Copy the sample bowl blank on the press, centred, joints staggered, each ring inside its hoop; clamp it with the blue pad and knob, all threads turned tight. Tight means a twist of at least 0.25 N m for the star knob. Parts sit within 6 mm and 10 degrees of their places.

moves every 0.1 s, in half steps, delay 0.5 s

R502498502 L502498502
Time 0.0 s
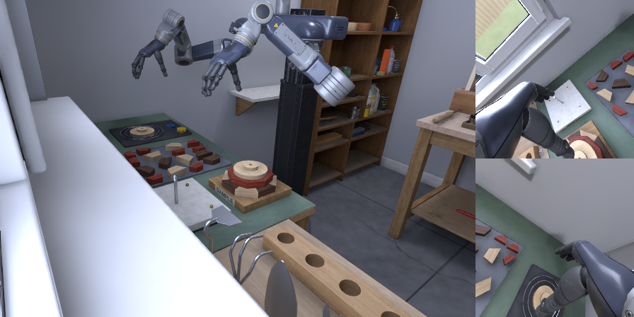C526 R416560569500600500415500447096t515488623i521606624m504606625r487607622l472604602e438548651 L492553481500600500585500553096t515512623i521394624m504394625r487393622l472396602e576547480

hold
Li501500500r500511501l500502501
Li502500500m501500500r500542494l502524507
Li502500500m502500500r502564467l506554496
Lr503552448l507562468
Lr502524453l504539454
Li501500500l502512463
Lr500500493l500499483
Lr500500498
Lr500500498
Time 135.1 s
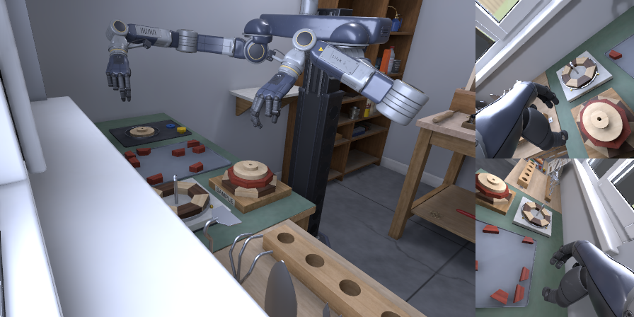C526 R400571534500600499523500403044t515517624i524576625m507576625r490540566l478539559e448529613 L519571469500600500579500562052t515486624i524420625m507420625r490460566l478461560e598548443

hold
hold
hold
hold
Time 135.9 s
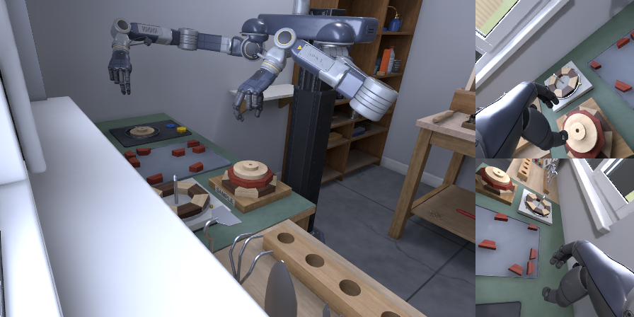C526 R397571549500600500519500402044t515517624i524576625m507576625r490540566l478539559e448529622 L512571478500600500581500558052t515486624i524420625m507420625r490460566l478461560e592548448

R502510502e499512496 L502510502e498512500
R502526502e499528496 L502526502e498528500
R504540501e499542496 L502542500e500542500
R502550500e498550498 L502552500e502550502
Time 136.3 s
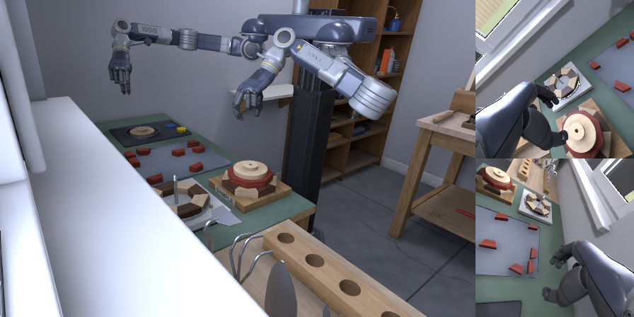C526 R397571548500600500519500402044t515517624i524576625m507576625r490540566l478539559e448529622 L512571477500600500581500558052t515486624i524420625m507420625r490460566l478461560e592548448

R502546500e499546496 L502546500e502544500
R502542500e499542496 L502540500e500542500
R504536503e499538496 L504536501e498540500
R504538501e499542496 L504540501e498542500
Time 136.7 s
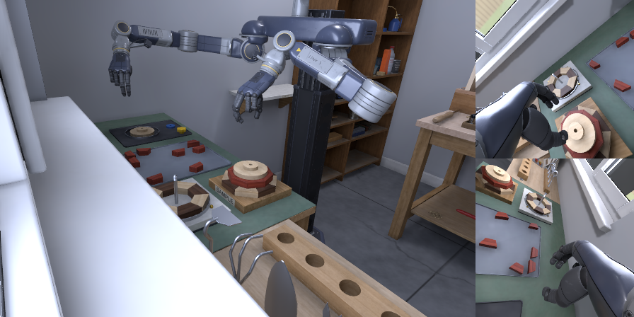C526 R397575549499600500519500402044t515517624i524576625m507576625r490540566l478539559e448534622 L512575478500600500581500558052t515486624i524420625m507420625r490460566l478461560e592553448

R502536500e499542496 L502538500e496540499
R502526500e499534494 L502526500e494530497
L502510502
L502500502
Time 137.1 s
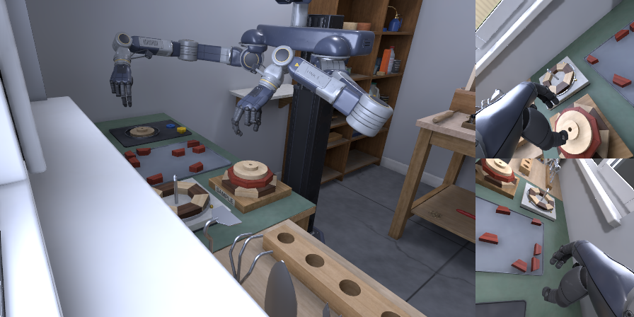C526 R397586549500600500519500402044t515517624i524576625m507576625r490540566l478539559e448544622 L512586478500600500581500558052t515486624i524420625m507420625r490460566l478461560e593563448

hold
hold
R502502500
R502502502i500501500m500501500 L497500504t500495500i500505500m500505500
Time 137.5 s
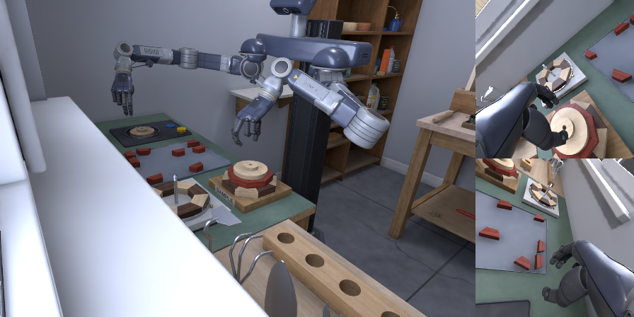C526 R397593549500600500519500402044t515517624i524576625m507576625r490540566l478539559e448550622 L512593478500600500581500558052t515486624i524420625m507420625r490460566l478461560e592569448

R498504512500504500500 L485504518500506502500t500488500i500512500m500512500
R495506521500510500500 L471508534497512504500t500488500i500512500m500512500
R492510525500512500500 L454510554495516505500t500499500i500501500m500501500
R492512529500512500500 L441514568495520507500t501488497i499505499m500505498r500500498l501500499
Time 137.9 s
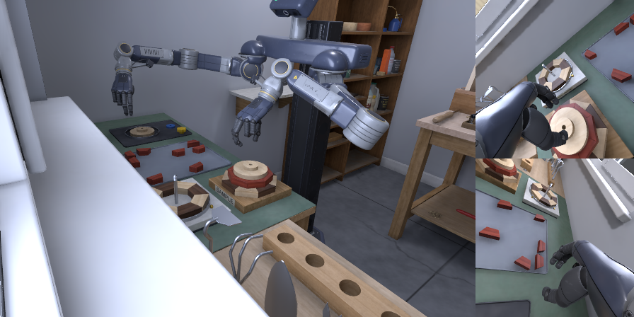C526 R397592549499600500519500402044t515517624i524576625m507576625r490540566l478539559e448550622 L512592478500600500581500558052t515486624i524420625m507420625r490460566l478461560e592569448

R488516537500514500500 L434516575497524508500t500498500i500503500m500503500r500500499l501500500e414496505
R485518544500518500500 L432516577497524510500e416496510
R485518548500522500500 L432514577497524510500t500499500i500501500m500501500e414500518
R487518549500522500500 L434516577497524510500t501481495i499509498m499509497r500499498l500500498e418506524
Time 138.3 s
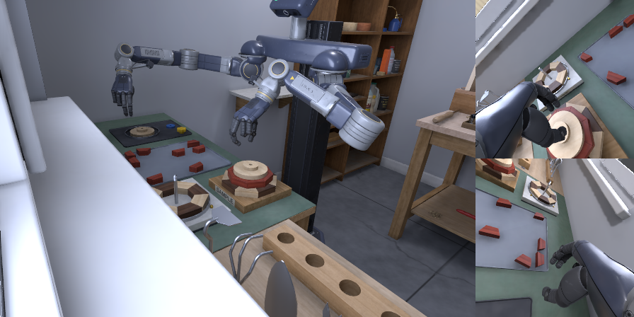C526 R396594551500600500515500401045t515517624i524577625m507577625r490540566l478539559e448551625 L507594483498600499585502553030t515476624i524431625m507431625r490460566l478461560e583569447

R485520548500520500500 L434516575497524510500t500501500i500499500m499500500r500500501l499500500e425512527
R485520548500520500500 L434516575499524510500t500493498i500504499m500504499r500500499l500500499e431510530
R485520546500522500500 L432516573500524510500t499510503i501495501m501496502r500500502l500500501e439512531
R485518546500522502500 L432516573500524510500r500500501e442512534
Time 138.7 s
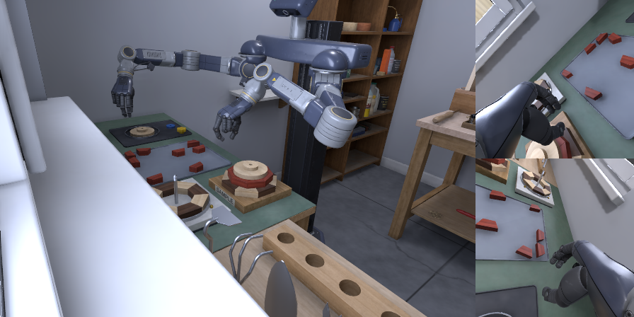C526 R393597560500600500502500400045t515517624i524577625m507577625r490540566l478539559e451553632 L492597499492600497592508538025t515473624i524434625m507433625r490460565l479461559e564569450

R485518548500522502500 L434516575498524512500e444510536
R485520548500520500500 L434516573498524512500e448510539
R485520546500520500500 L432514573500526510500e451510541
R485518546500522500500 L431514571502526510500e455512544
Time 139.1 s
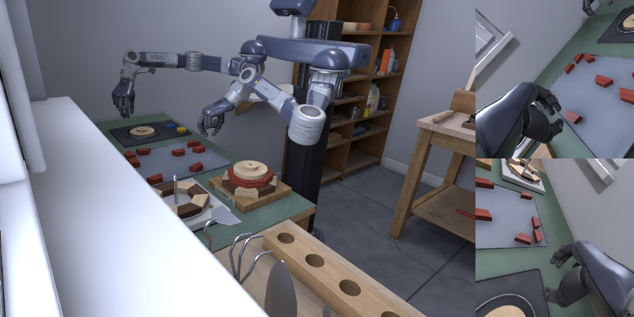C526 R389602570500600500486500401045t515517624i524577625m507577625r490540566l478539559e454555640 L476601515486599497597515520014t516466622i523437624m506437624r490460565l478461559e547570456

R485518548500522500500 L433516571502524510500e457512546
R487518549500520500500 L434516573502524510500e459510546
R485520548500520500500 L432514573502524512500e460508549
R485520546500522500500 L431514571502524512500e462508553
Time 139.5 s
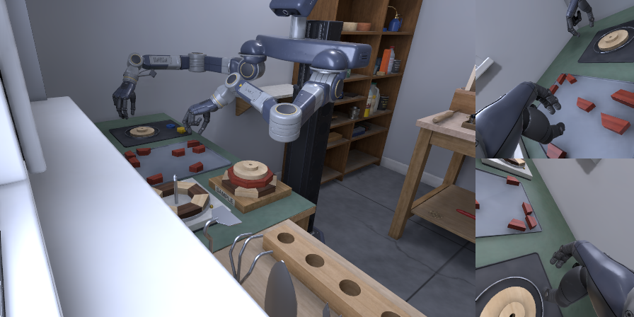C526 R384607581500600500470500404045t515517624i524577625m507577625r490540566l478539559e457557645 L461605532478598499598522502023t515472624i524434625m507434625r490460566l478461559e535572465

R485518546502522502500 L431516571502524510500e463504555
R485518546502520502500 L431516571504524511500e463502561
R488518543500518500500 L433514571504524511500e464500565
R489516535500518500500 L433514571505524509500e465496572
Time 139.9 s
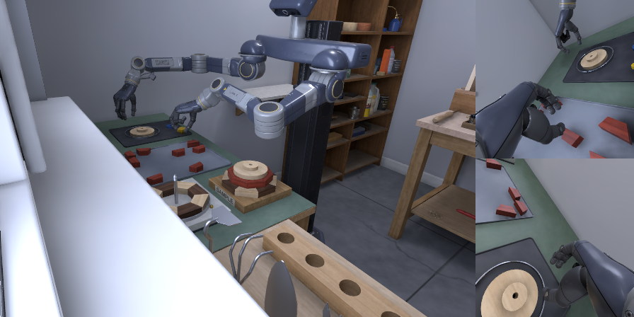C526 R381611592500600500456500410045t515517624i524577625m507577625r490540566l478539559e460559650 L445609548473596505595528484023t515472624i524433625m507434625r490460566l478461559e525573476

R491516531500516500500 L431514569507524509500e466492580
R492514529500514500500 L434514565507524509500
R495514519500510500500 L446510553505520509500
R500514510 L455508542505514509500
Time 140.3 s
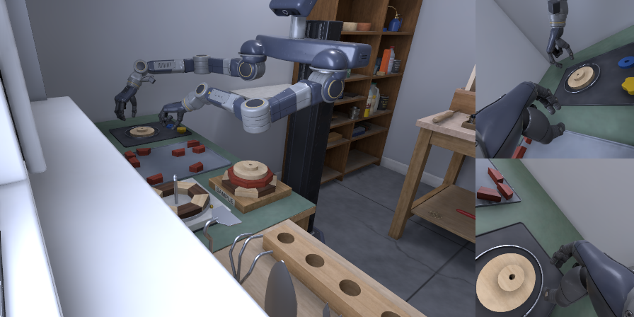C526 R376616602500600500442500419045t515517624i524577625m507577625r490540566l478539559e462560652 L429613565467594512588535467024t515472624i524433625m507434625r490460566l478461559e517573489

R501516504 L470518526505510507500
R502518502 L486530512
R502514500 L496528501
hold
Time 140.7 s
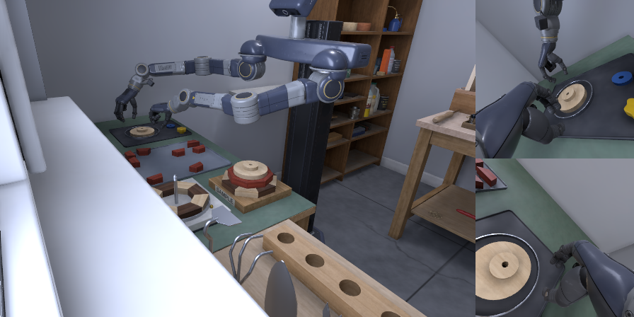C526 R374620609500600500433500426045t515517624i524577625m507577625r490540566l478539559e463562653 L415616580466592521579540453024t515472624i524433625m507434625r490460566l478461559e510572507

R504498499
L504496499
hold
hold
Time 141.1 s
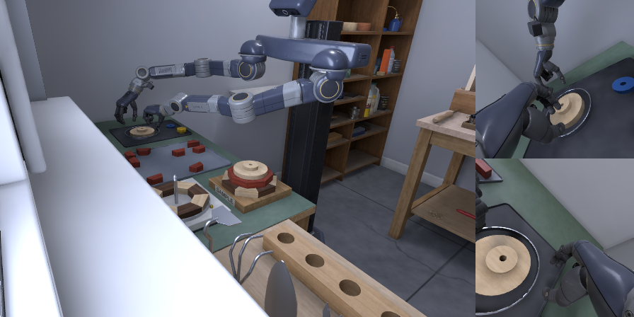C526 R373624610500600500432500427045t515517624i524577625m507577625r490540566l478539559e463565653 L409621586464590525574543449024t515472624i524433625m507434625r490460566l478461559e511578517

hold
R502496498 L506496499
hold
hold
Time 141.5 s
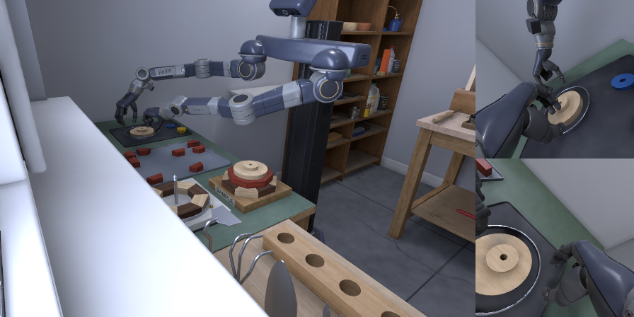C526 R373625610500600500432500427045t515517624i524577625m507577625r490540566l478539559e463565653 L408622586464590525574544449024t515472624i524433625m507434625r490460566l478461559e511578517

L504496499
hold
R504500501 L504498499
R506506499502502500500 L507508497
R510514500502504500500 L509516495500502502500
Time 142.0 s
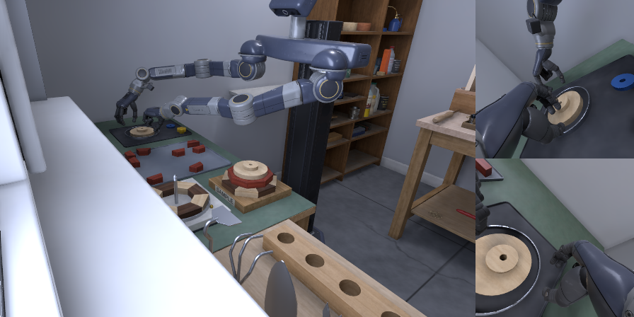C526 R373624610500600500432500427045t515517624i524577625m507577625r490540566l478539559e463565653 L408622586464590525574544449024t515472624i524433625m507434625r490460566l478461559e511578517

R508520499e502506500 L507520495
R504522501e501508496 L506522499500502500500
R502518500 L506520501
R504514499 L502514500
R511506494 L497504504
R518500489 L493498507
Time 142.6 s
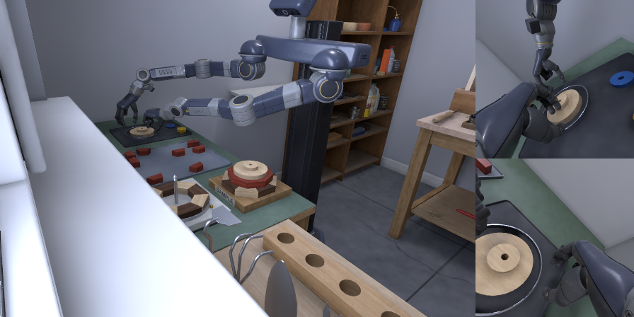C526 R374627610500600500431501428045t515517624i524577625m507577625r490540566l478539559e463565654 L409624585463590525574544449024t515472624i524433625m507434625r490460566l478461559e511580517

R520496489 L491496509
R516496490 L495498509
R512498490498500500500 L499498506
Rt503499500 Lt501494499
